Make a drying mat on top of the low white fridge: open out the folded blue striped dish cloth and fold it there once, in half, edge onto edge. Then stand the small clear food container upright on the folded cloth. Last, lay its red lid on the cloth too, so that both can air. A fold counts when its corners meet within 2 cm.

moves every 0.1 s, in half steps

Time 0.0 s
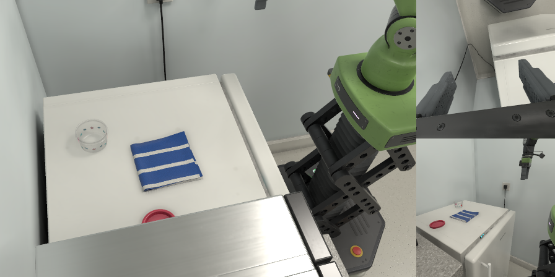C551 R539659503500600500527500404094e591573475

R503498501
R503502501
R502514499e500516500
R502530499e502532499
R503544501e500546500
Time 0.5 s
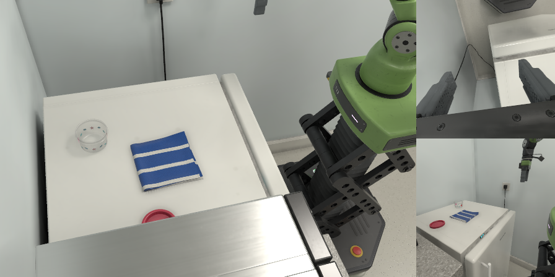C551 R539664502500600500527500404094e591576475

R503548501e498546501
R502544499e500542500
R502540499e500540500
R503536501e502540499
R503538501e502542499
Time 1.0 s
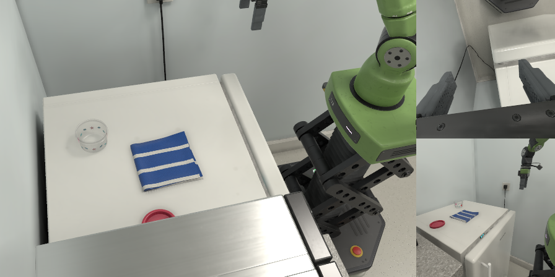C551 R539676503500600500527500404094e590587475

R502538499e502542499
R502538499e502542499
R503534501e502540499
R503526501e506538498
Re504522499
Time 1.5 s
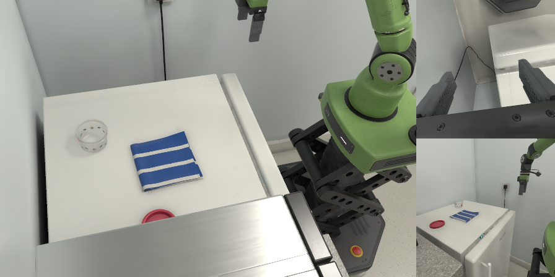C551 R539686503500600500527500404094e591598475

hold
hold
R503502501
hold
R502500499500500500466
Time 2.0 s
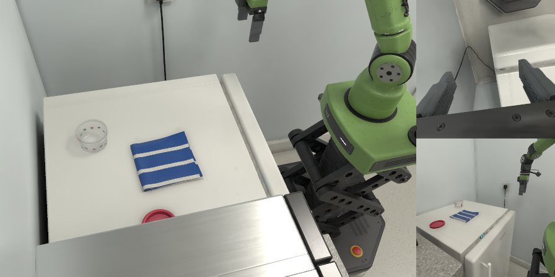C551 R539685503500600500527500404094e591599475

R494500483499500503500
R484502463500500504500
R471506441498498507500
R461508421497498510500
R455510410495498510500
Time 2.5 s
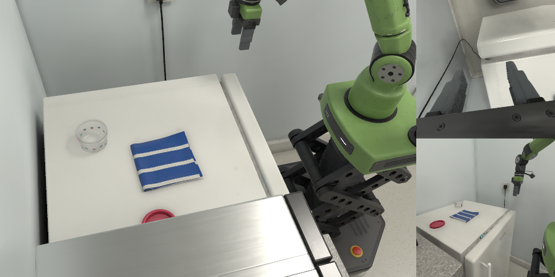C551 R531687488495600499527500404060e590599472

R453508406495498510500
R454508408495498510500
R454508408496498512500
R455508406496498512500
R457510405496498512500
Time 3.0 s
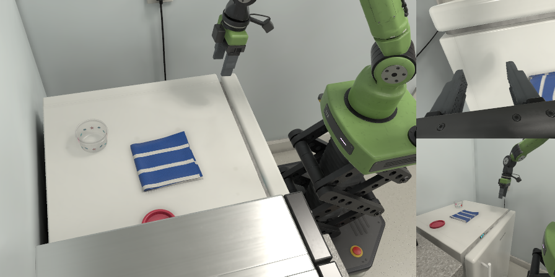C551 R518690464485599495529500404060e585601465

R458510407496498512500
R460508406496498512500
R459508404496498512500
R459510404496496512500
R460510406496496512500
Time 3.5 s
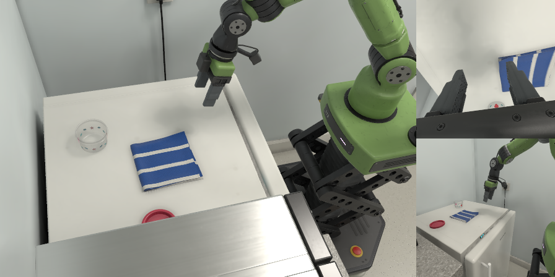C551 R506693438475596492532500405060e578605456

R460508406496498512500
R460508406496498512500
R461508410496498512500
R466508423495498510500
R476504443497498508500
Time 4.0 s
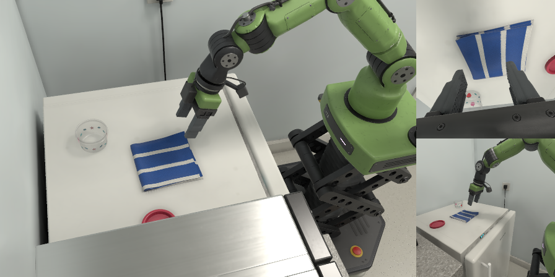C551 R497696417467594488533500406060e571613445

R489500470498500505500
R496498491
hold
hold
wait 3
R502496506
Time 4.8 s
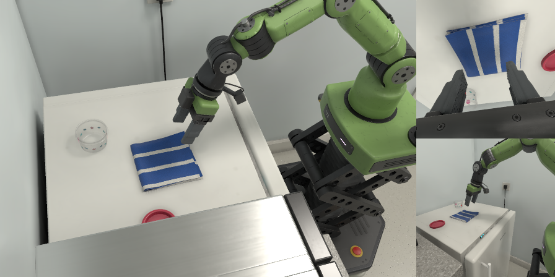C551 R495696412465593488533500406060e570614443

hold
R503496503
hold
hold
R492514495
R478534487
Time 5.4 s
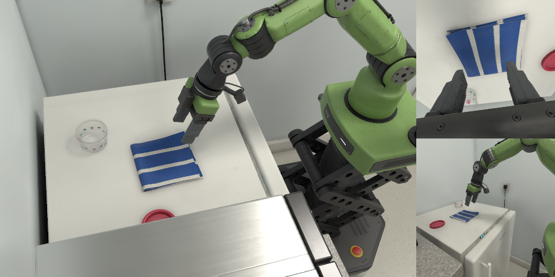C551 R494697412465593488533500406060e569615443

R465558477500502500500
R460570473
R466568479500502500500
R477556490
R490538495
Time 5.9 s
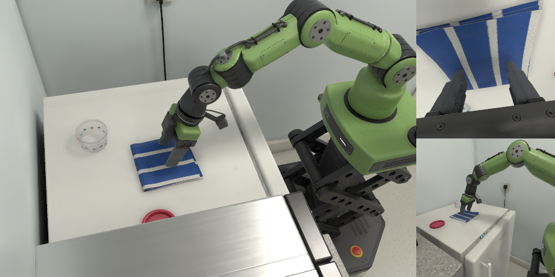C551 R485714407465593488532500405060e560630437

R497524499
R501510502
hold
hold
hold
R503502501
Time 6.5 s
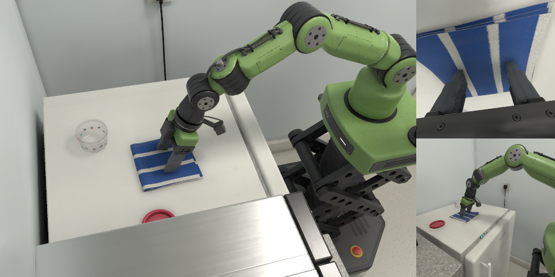C551 R485717406465593488532500405060e559633436

R503504501
hold
R501502502
hold
hold
R515500505
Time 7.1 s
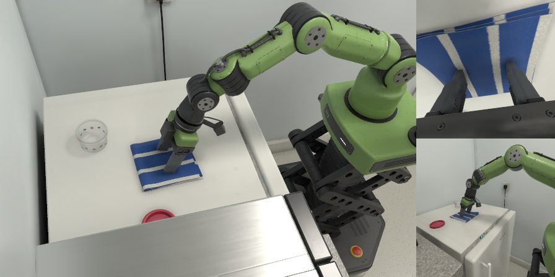C551 R485718406465593488532500405060e559633436

R530500510501502502500
R547500516499502503500
R559500520499502503500
R564500522499502503500
R566500522499504503500
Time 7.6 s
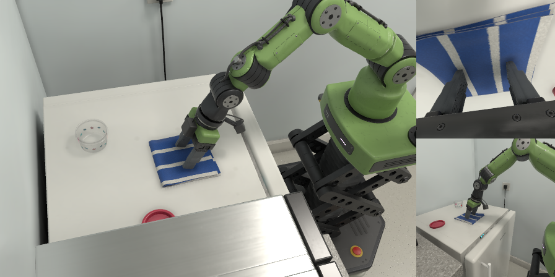C551 R496718410462592488530500405060e564623439

R566500522
R566500522500504500500
R566500522
R562500521501502502500
R550500517499502503500
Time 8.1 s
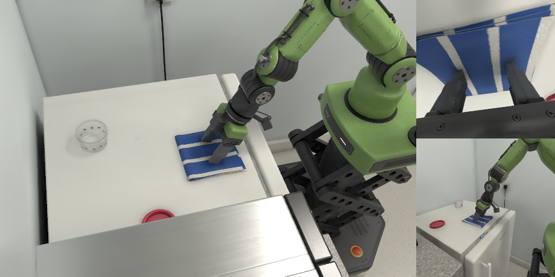C551 R514718415459591489527500404060e571613442

R537500512
R522500507
R508498505
R503484503
R501472502
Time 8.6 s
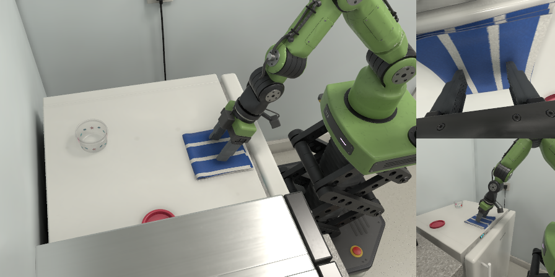C551 R518716416459591489527500404060e574610443

R501476502
hold
hold
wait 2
R512492519499500498464
R523486538501500497500
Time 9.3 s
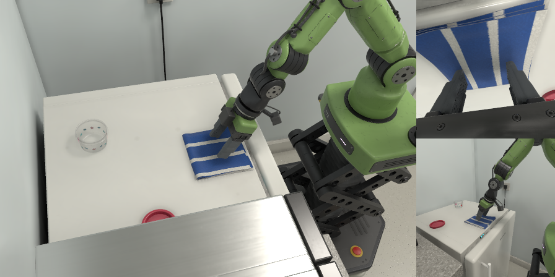C551 R519714417460591489527500404060e576608444

R538478560500500496500
R545476573502502495500
R540478566502500495500
R529484549500500496500
R517492528
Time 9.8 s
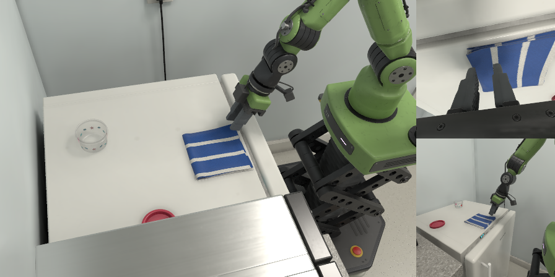C551 R528709432463592490527500404024e584601452

hold
R501498502
hold
hold
hold
R496510501
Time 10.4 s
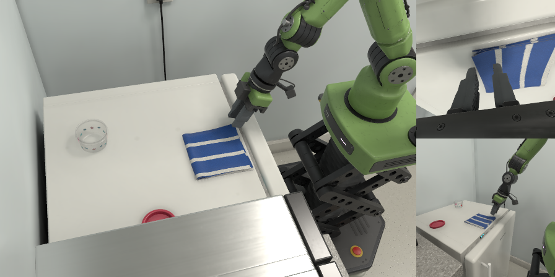C551 R529709433464593490526500404024e585601453

R491524499e472518504
R487532499
R487532501
R494526502
R499518503
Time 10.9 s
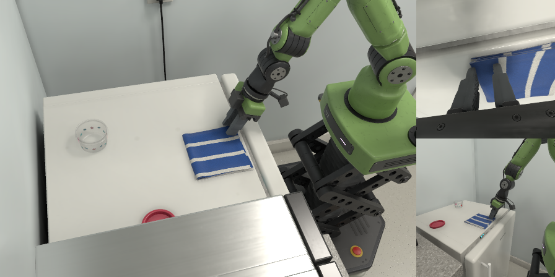C551 R526717433464593490526500404024e577606453

R503508501
R503502501
hold
R501500502502500499490
R503500501502500499490
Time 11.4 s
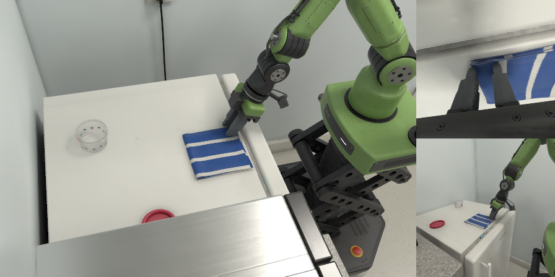C551 R526717433464593490526500404024e577607453

R503500501500500500490
hold
R501500502500500500491
R501500502500500500493
R501500502500500500493
R503500501500500500493
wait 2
